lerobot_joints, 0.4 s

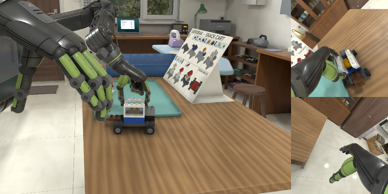R joints 139 88 -105 111 89 -86 24, 400 -423 1047, 1 0 -100, 100 0 1, 96, tips 15 -12 123, 21 106 124, 4 106 125, -13 107 122, -28 104 102. L joints 106 32 -107 120 60 -79 99, 460 80 881, 2 0 -100, -100 -8 -2, 37, tips 15 -12 124, 17 -84 125, 6 -45 63, -10 -43 56, -22 -41 51. Torso joints 309. Base. Camera 528 -783 1180, -4 95 -31, 100 4 2
{"right_j1.pos": 139.4, "right_j2.pos": 87.7, "right_j3.pos": -105.4, "right_j4.pos": 111.4, "right_j5.pos": 89.0, "right_j6.pos": -86.5, "right_j7.pos": 23.5, "right_grip.pos": 100, "right_thumb_x.pos": 15.0, "right_thumb_y.pos": -12.0, "right_thumb_z.pos": 123.1, "right_index_x.pos": 21.1, "right_index_y.pos": 105.6, "right_index_z.pos": 124.2, "right_middle_x.pos": 4.0, "right_middle_y.pos": 106.3, "right_middle_z.pos": 125.3, "right_ring_x.pos": -12.5, "right_ring_y.pos": 106.7, "right_ring_z.pos": 121.6, "right_little_x.pos": -28.1, "right_little_y.pos": 104.4, "right_little_z.pos": 102.2, "left_j1.pos": 106.4, "left_j2.pos": 31.9, "left_j3.pos": -106.7, "left_j4.pos": 120.4, "left_j5.pos": 59.5, "left_j6.pos": -79.1, "left_j7.pos": 98.7, "left_grip.pos": 38, "left_thumb_x.pos": 14.5, "left_thumb_y.pos": -12.4, "left_thumb_z.pos": 124.0, "left_index_x.pos": 16.5, "left_index_y.pos": -83.9, "left_index_z.pos": 125.0, "left_middle_x.pos": 6.1, "left_middle_y.pos": -44.8, "left_middle_z.pos": 62.6, "left_ring_x.pos": -9.8, "left_ring_y.pos": -42.8, "left_ring_z.pos": 55.9, "left_little_x.pos": -21.8, "left_little_y.pos": -41.4, "left_little_z.pos": 51.1, "t1.pos": 309.2, "forward.pos": 0.0, "left.pos": 0.0, "turn_left.pos": 0.0}

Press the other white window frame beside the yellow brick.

{"right_j1.pos": 139.4, "right_j2.pos": 87.7, "right_j3.pos": -105.4, "right_j4.pos": 111.4, "right_j5.pos": 89.0, "right_j6.pos": -86.5, "right_j7.pos": 23.6, "right_grip.pos": 100, "right_thumb_x.pos": 14.9, "right_thumb_y.pos": -12.0, "right_thumb_z.pos": 123.1, "right_index_x.pos": 21.1, "right_index_y.pos": 105.6, "right_index_z.pos": 124.3, "right_middle_x.pos": 3.9, "right_middle_y.pos": 106.3, "right_middle_z.pos": 125.3, "right_ring_x.pos": -12.6, "right_ring_y.pos": 106.7, "right_ring_z.pos": 121.6, "right_little_x.pos": -28.2, "right_little_y.pos": 104.3, "right_little_z.pos": 102.2, "left_j1.pos": 106.5, "left_j2.pos": 32.0, "left_j3.pos": -106.6, "left_j4.pos": 120.5, "left_j5.pos": 60.2, "left_j6.pos": -79.1, "left_j7.pos": 98.2, "left_grip.pos": 39, "left_thumb_x.pos": 14.6, "left_thumb_y.pos": -9.8, "left_thumb_z.pos": 124.0, "left_index_x.pos": 16.6, "left_index_y.pos": -85.8, "left_index_z.pos": 125.0, "left_middle_x.pos": 6.0, "left_middle_y.pos": -44.8, "left_middle_z.pos": 62.5, "left_ring_x.pos": -9.9, "left_ring_y.pos": -42.9, "left_ring_z.pos": 55.5, "left_little_x.pos": -21.2, "left_little_y.pos": -40.8, "left_little_z.pos": 51.4, "t1.pos": 309.0, "forward.pos": 0.0, "left.pos": 0.0, "turn_left.pos": 0.0}
